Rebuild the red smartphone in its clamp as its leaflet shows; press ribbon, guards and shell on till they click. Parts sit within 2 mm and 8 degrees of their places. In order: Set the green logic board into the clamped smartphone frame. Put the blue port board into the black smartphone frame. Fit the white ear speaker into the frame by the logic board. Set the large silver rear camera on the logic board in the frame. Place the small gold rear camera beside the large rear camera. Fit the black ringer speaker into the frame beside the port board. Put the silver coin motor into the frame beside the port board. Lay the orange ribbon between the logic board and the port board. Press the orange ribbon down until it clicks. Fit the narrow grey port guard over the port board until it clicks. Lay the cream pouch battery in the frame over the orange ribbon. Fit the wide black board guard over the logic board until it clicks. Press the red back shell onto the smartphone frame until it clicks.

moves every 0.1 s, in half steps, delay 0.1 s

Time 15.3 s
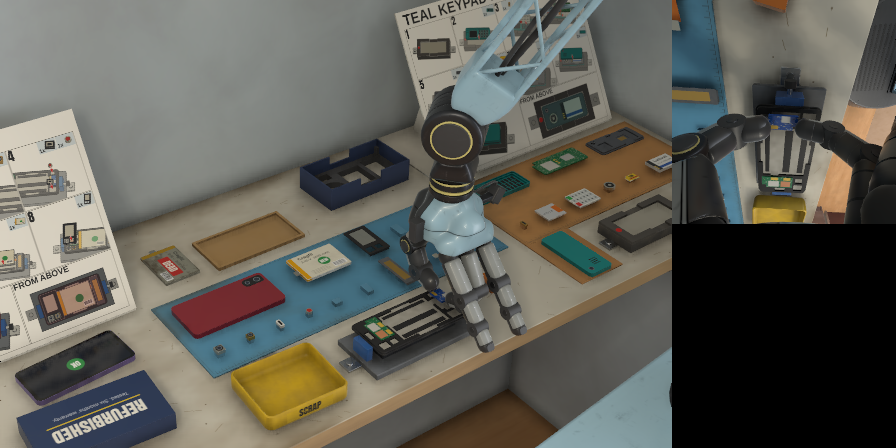C534 R543745565501600500559500419024t500474658i530622659m500522660r470623659e603579542

hold
hold
R502504501
R502506501
R500508500500502500500
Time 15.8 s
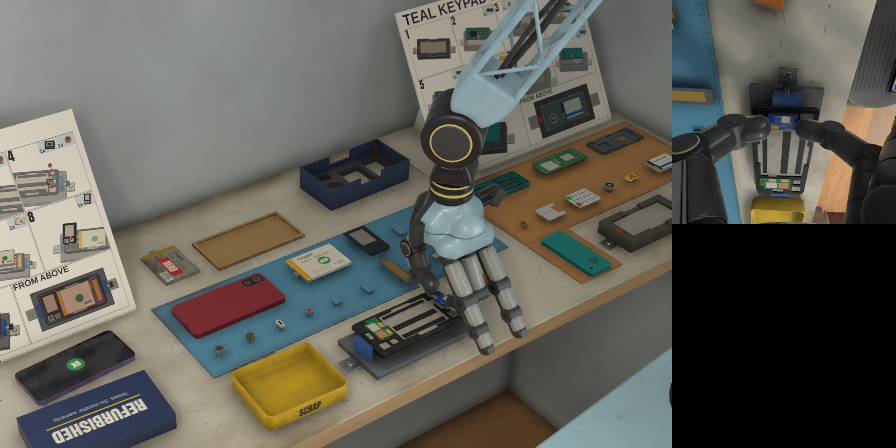C534 R543745565501600500558499419024t500474658i530622659m500522660r470623659e603579542

R500506500
hold
hold
Rm500499500
hold
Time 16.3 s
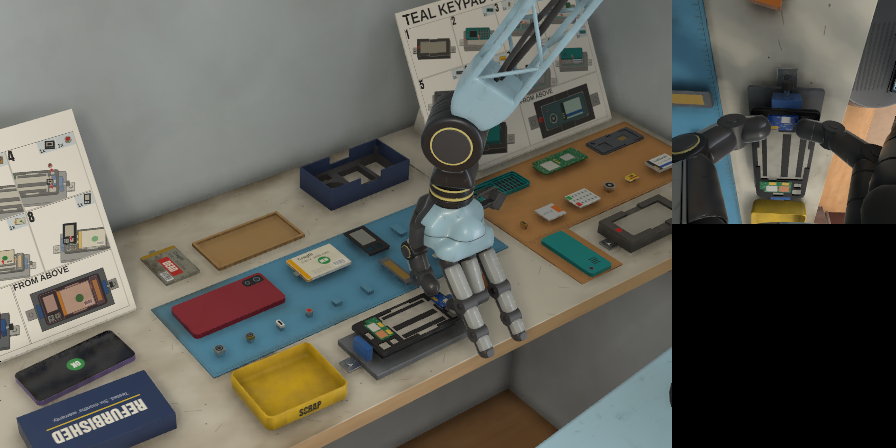C534 R543746565501600500558499418024t500474658i530622659m500522660r470623659e602580543

Rt500499500m500501500
hold
Rt500498500m500502500
Ri500501499m500503500r500501499
Ri500502498
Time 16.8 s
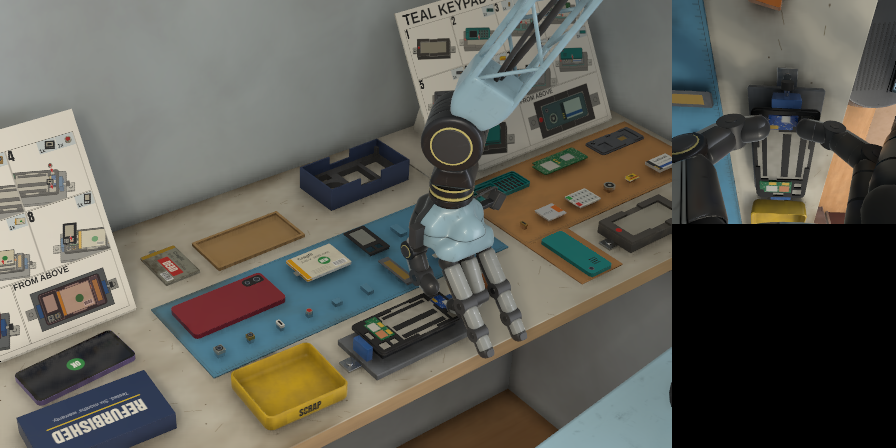C534 R543746565501600500558499418027t500473658i530622659m500523660r470623659e602580543

Rr500502498
Ri500503497
R500492500i500504496
R498484499r500503497
R494480499500510500500
R488482500500522500500t500502500i500503497m500498500r500502498
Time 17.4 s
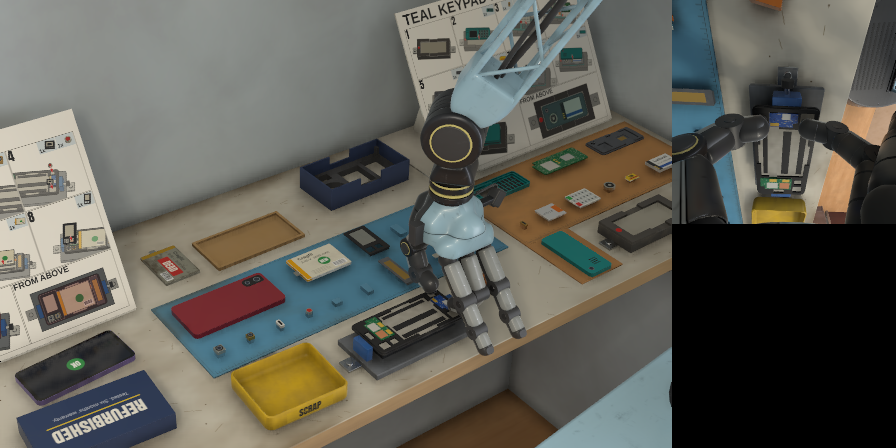C534 R543744565501600500558499418029t500472658i530621660m500525660r470622659e603579542

R476488498500538500500t500505500m500495500
R465496496499554502500t500505500m500495500
R455500494499568502500t500504500m500495500r500503497
R449500496500578500500t500503500m500496500
R447498495500582500500t500503500
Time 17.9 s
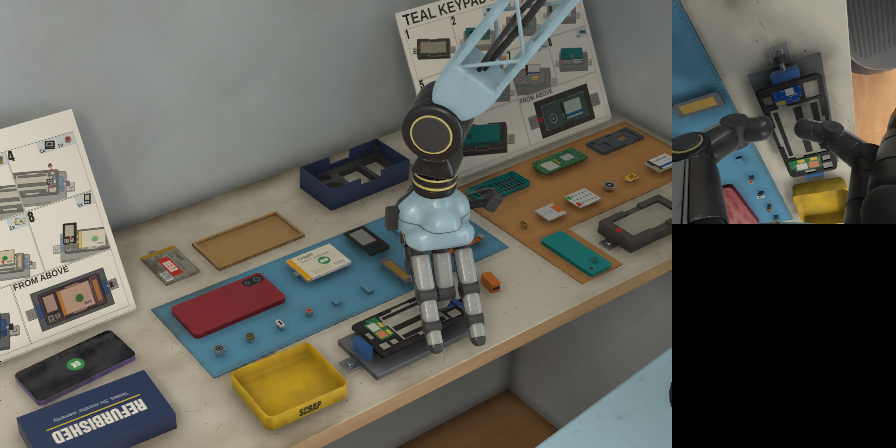C534 R535742564500600499520499402020t500477658i530620661m500520660r470621660e596578538

R447498495500582500500t500499499
R447500495502582501500t500500499i500503497m500499499r500503497
R446500494502582501500t500501500i500504496m500499500r500504496
R446500494500580500500t500501500i500504496m500499500r500504497
R447498495499580502500i500504497m500499500r500503497
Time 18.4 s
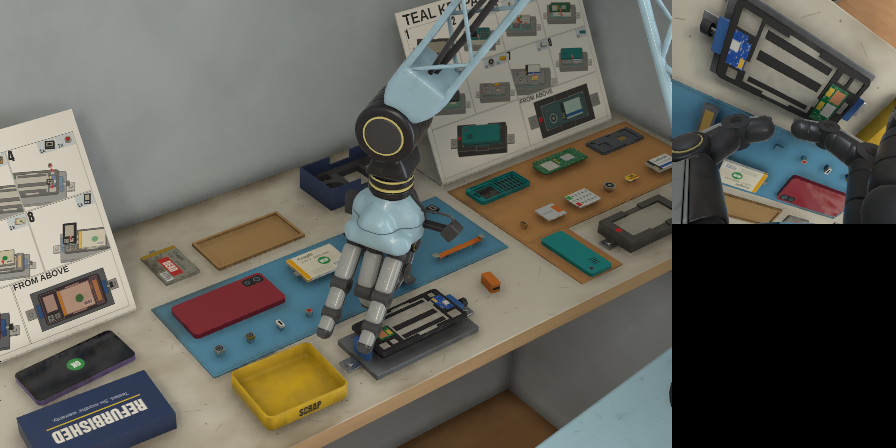C534 R521742563500600500445500417016t500478658i530620661m500517660r470620661e581578532

R447500495499582502500t500502500i500505495m500501500r500504496
R447498495500582500500m500501500
R447498495500582500500
R447500495502582501500
R447500495502582501500
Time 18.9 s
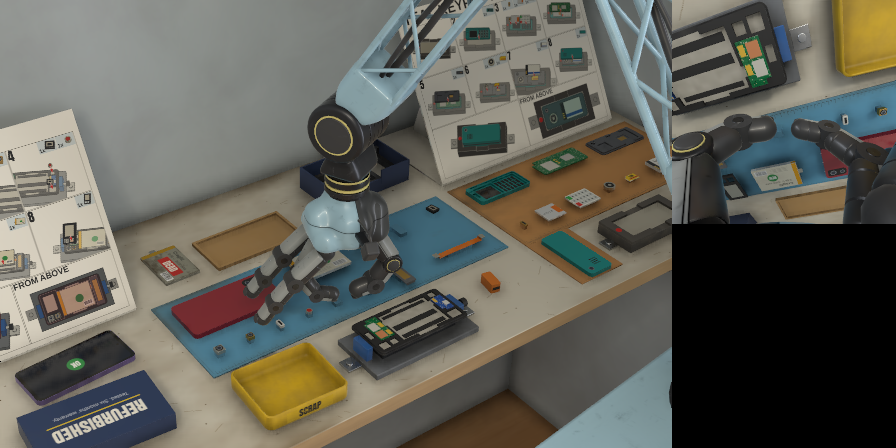C534 R506742561500600499402500480014t500480658i530624657m500517660r470625657e567580526

R447500495500582500500
R448500493500582500500
R448502493500580500500
R452514495499572502500
R460526497499560502500
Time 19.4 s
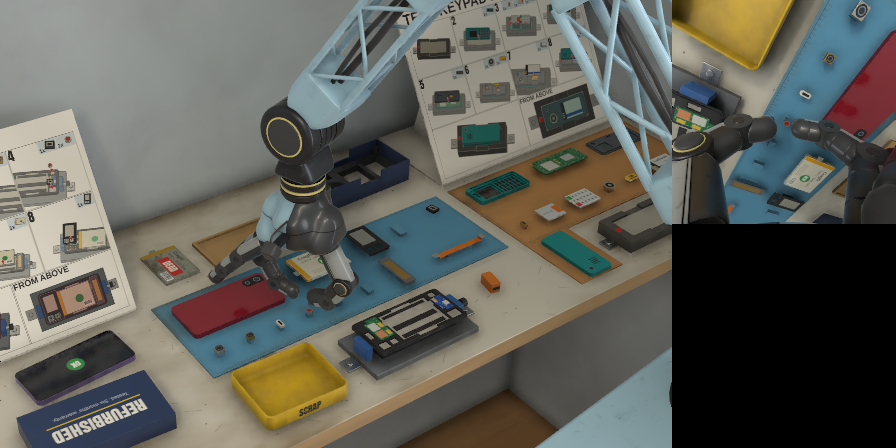C534 R492742560501600500416501555014t500481658i530625657m500518660r470625656e554584518

R473528498500544500500
R482520499502528501500e469516486
R492510498502512501500
hold
hold
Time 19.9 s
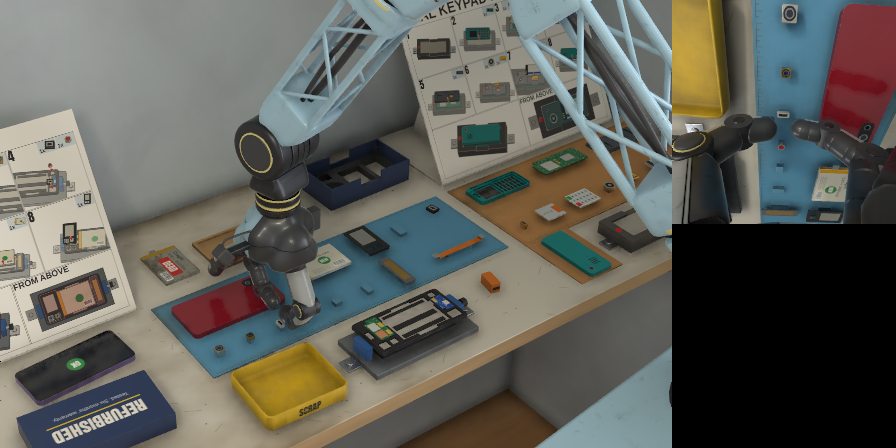C534 R485748559501600500442501581014t500481658i530625657m500518660r470625656e544589515

hold
R500500500
R500506500
R502516501
R502520501
R502520501
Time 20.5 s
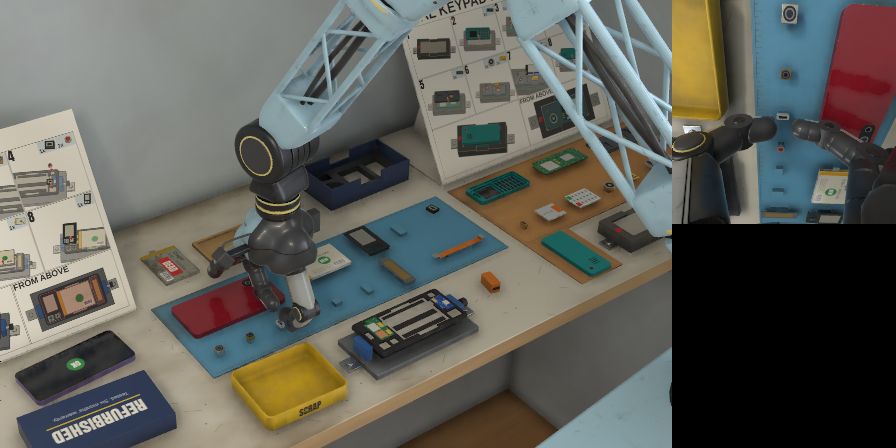C534 R485749560500600500441500581014t500481658i530625657m500518660r470625656e544590515

R500514500
hold
hold
hold
hold
Rt500501500m500498500
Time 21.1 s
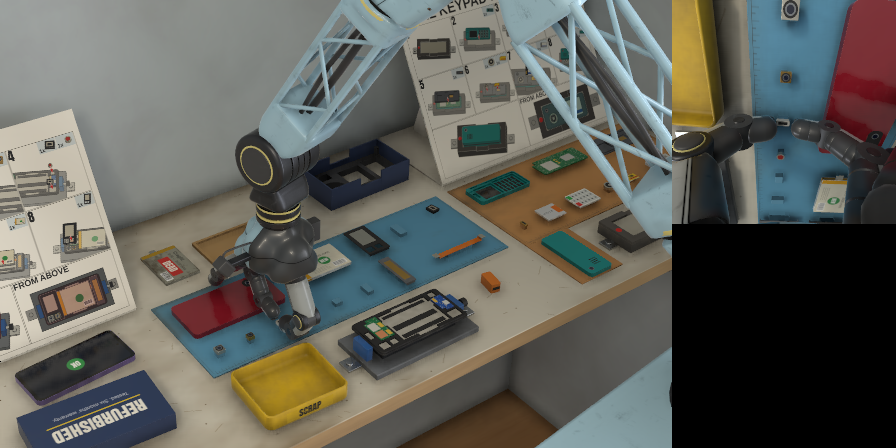C534 R485752560500600500441500581014t500481658i530625657m500518660r470625656e542591516

Rt500505500m500495500
hold
Rt500504500m500495500
Rt500499499i500500501m500499499
Rt500499499i500498502r500498502
Ri500497503r500497503
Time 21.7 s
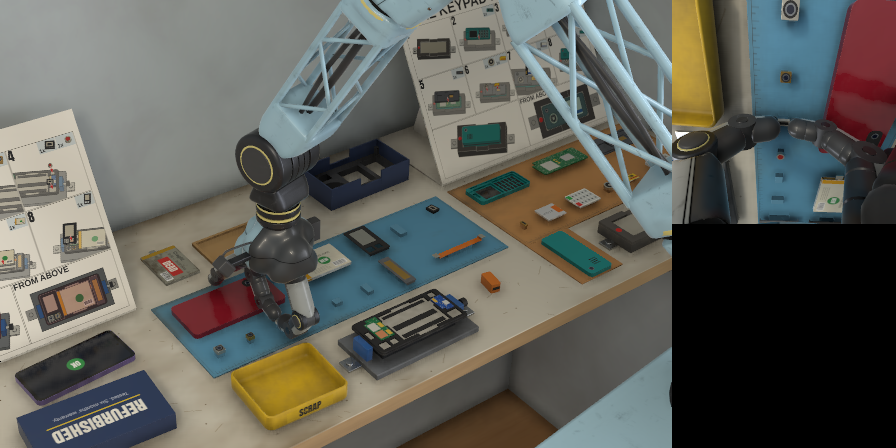C534 R485752560500600500441500581007t500484658i530625656m500514661r470625656e542591516

R501492498t500501500i500497503m500499500r500496503
R504482498i500497502
R517474494r500498501
R536470486i500499501
R566462474
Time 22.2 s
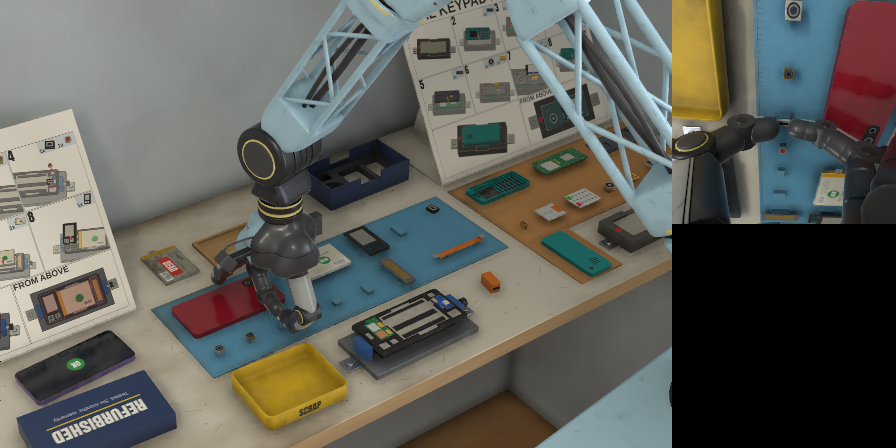C534 R487749559500600500441500581008t500483658i530620661m500514660r470620660e544589515

R593460464
R605476459
R602498460i500501499m500498499
R576514468
R549516480
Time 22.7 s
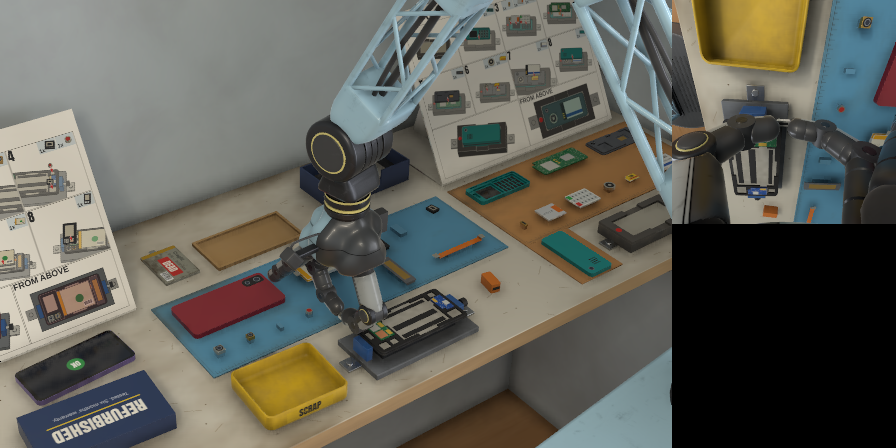C534 R510742550499600500441499581007t500483658i530621660m500514660r470620660e560576508

R524512491i500499500
Ri500499501
R500500500i500499501
hold
hold
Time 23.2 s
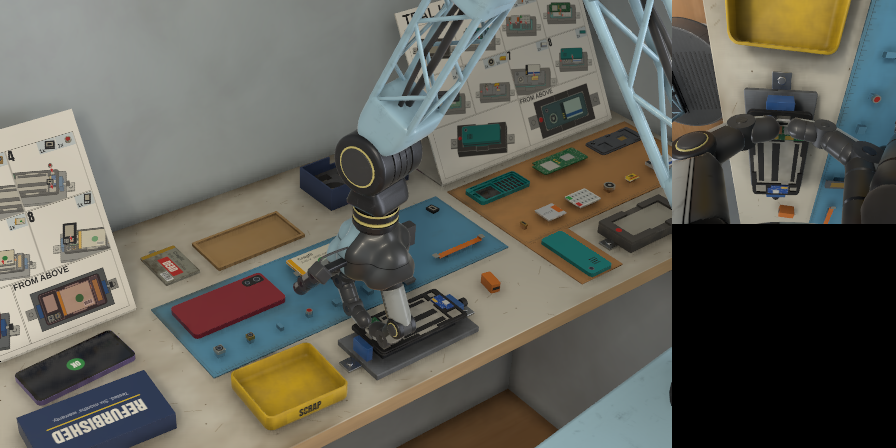C534 R517745547500600500441500581007t500483658i530621660m500514660r470620660e562576508

R500504500
R500508500
R500508500
R500506500
hold
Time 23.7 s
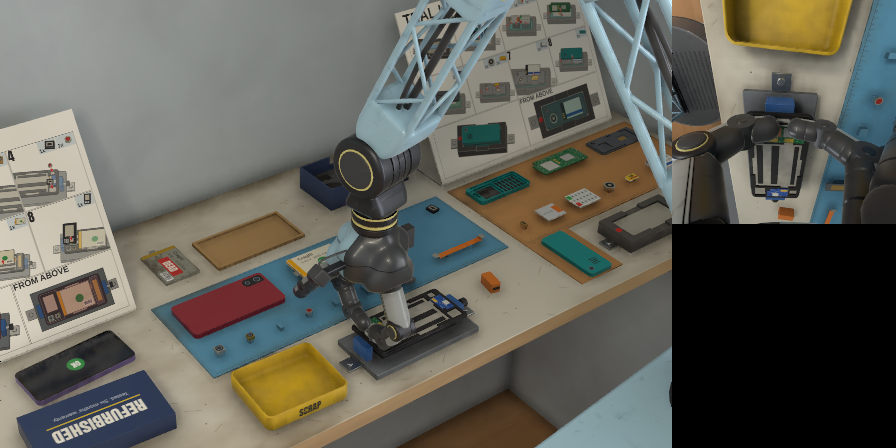C534 R517746547500600500441500581007t500483658i530620661m500514660r470620660e561576509

hold
hold
Rm500499500
Rt500499500m500499500
Rm500501500
hold
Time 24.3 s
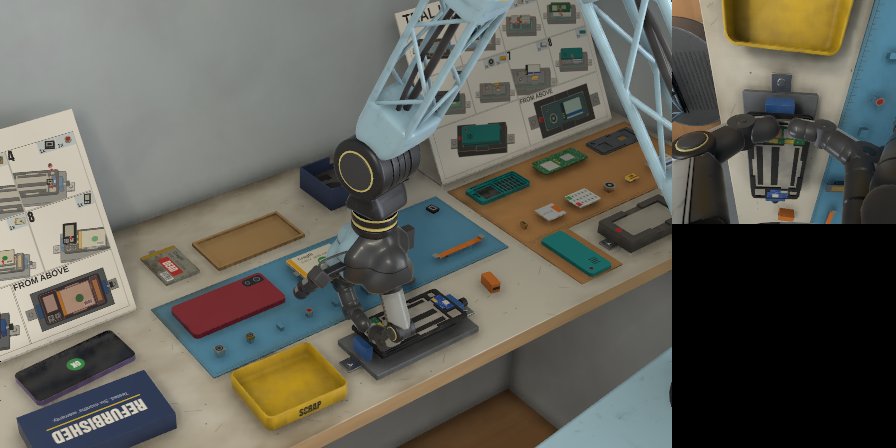C534 R517746547500600500441500581008t500483658i530620661m500514661r470620660e561576509

Rt500498500m500502500
Rm500502500
Rt500498500m500502500
Rt500498500
R500496500
R500488500
R494480499t500501500i500502499r500502499
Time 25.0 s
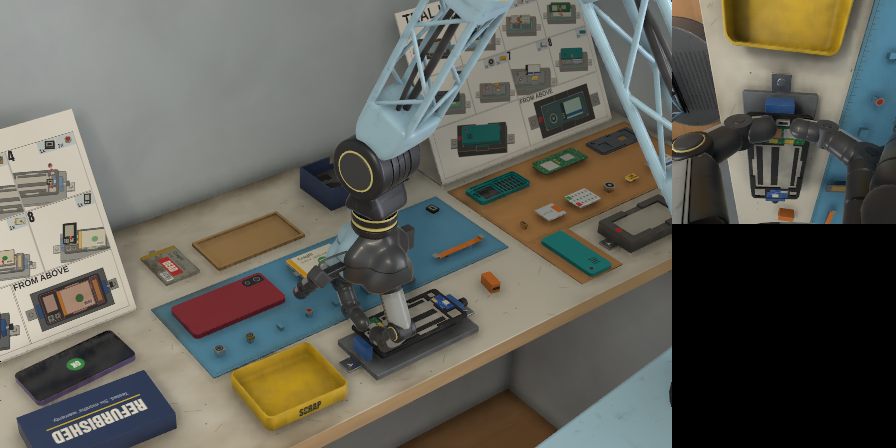C534 R517746547500600500441500581013t500480658i530620661m500516660r470620660e561576509

R482478499i500503497r500503498
R459484499i500503497r500503498
R434494498t500501500i500503497r500502498
R409498498i500503497
R392500495r500501499
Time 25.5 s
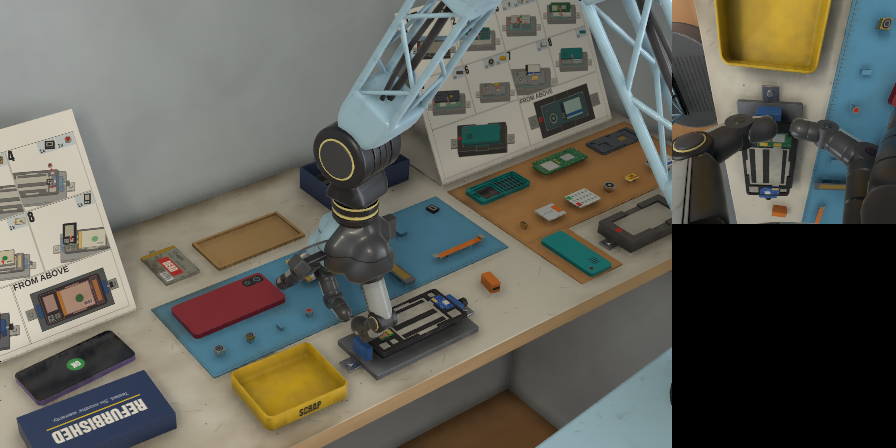C534 R508742547500600500442500581012t500481658i530620661m500516660r470624658e559576507

R383500494
R382500496i500503497
R389506496i500503497
R403518497i500503497
R423526497i500503497
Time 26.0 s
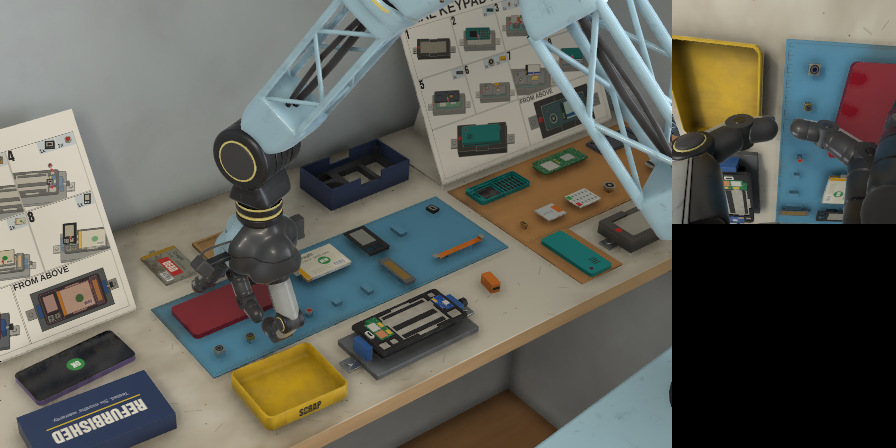C534 R478742545501600500442501581012t500481658i530618663m500516660r470625657e543586506

R450526499
R473516498
R489506498
Ri500506495
hold
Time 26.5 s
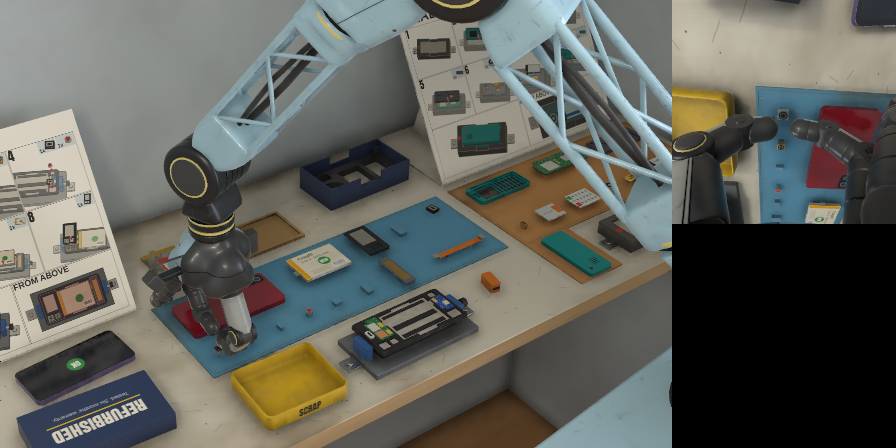C534 R465748545501600500441501581012t500481658i530616665m500516660r470625657e535594507

hold
R502510501i500505496
R502520501499502502500i500505496
R500522500i500505496
R500516500500500500500i500504496
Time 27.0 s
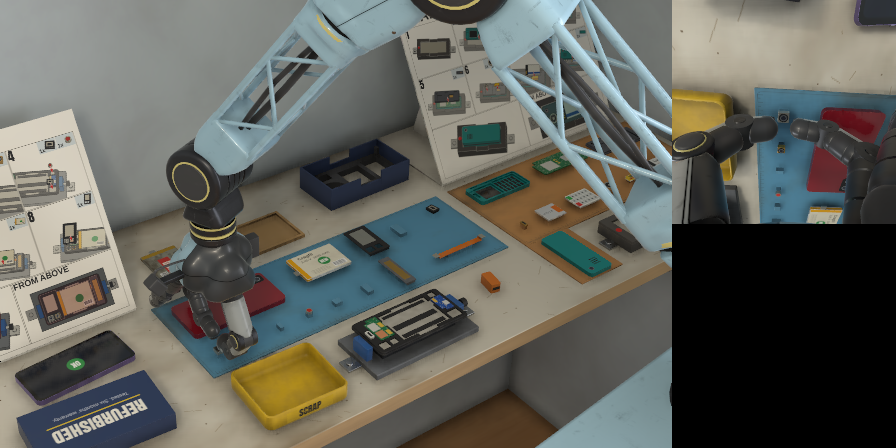C534 R465750545500600500442500581012t500481658i530621660m500516660r470625657e534594507

R500510500
Ri500503497
hold
Ri500505496
Rt500502500i500503497m500498500
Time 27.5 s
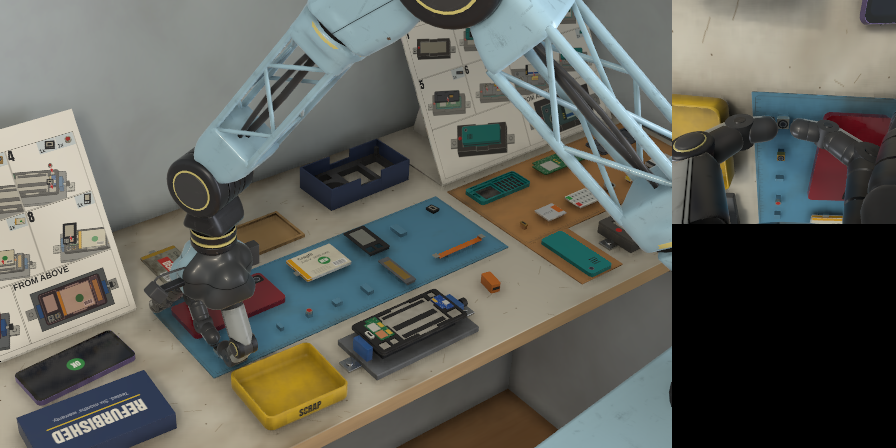C534 R465752545500600500442500581012t500481658i530622660m500516660r470625657e533596508

Rt500505500m500495500
Rm500495500
Rt500504500m500495500
Rt500500499m500498499
Ri500498502r500498502
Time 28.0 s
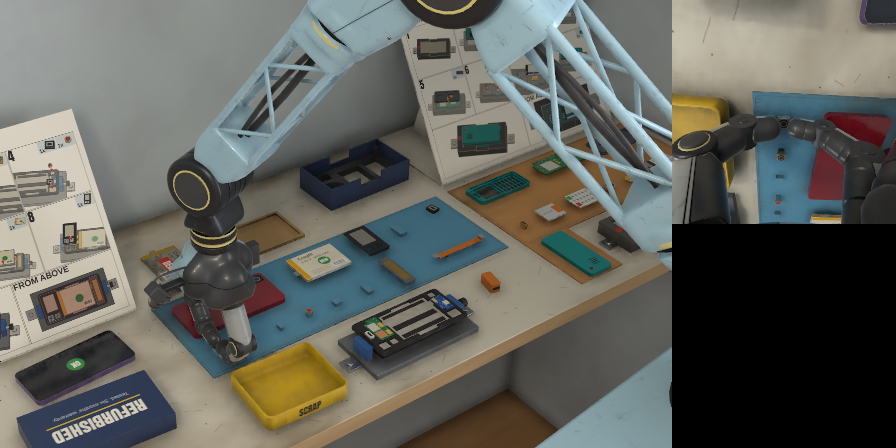C534 R465752545500600500442500581005t500485659i530625657m500513661r470625657e533596508

R500500500i500497503r500497503
R500490500i500497503m500499499r500497503
R502482501
R512474500
R526468499
